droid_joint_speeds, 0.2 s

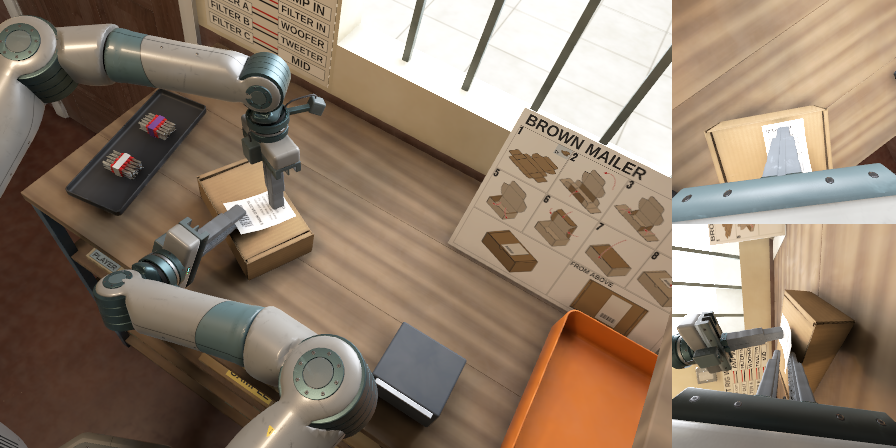R joints 103 -6 -102 118 -154 95 29, 574 217 88, 89 33 -31, -34 3 -94, 14. L joints 116 37 -109 85 117 -83 39, 660 213 78, -1 -15 -99, -11 -98 15, 0. Torso joints 505. Base. Camera 334 -271 888, 40 39 -83, 79 -60 10

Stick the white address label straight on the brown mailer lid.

[0.08, -0.12, 0.05, 0.21, 0.13, 0.26, 0.17, 0.89, 0.00, 0.00, 0.00, 0.00, 0.00, 0.00, 0.00, 1.00, 0.002, 0.000, 0.000, 0.00]
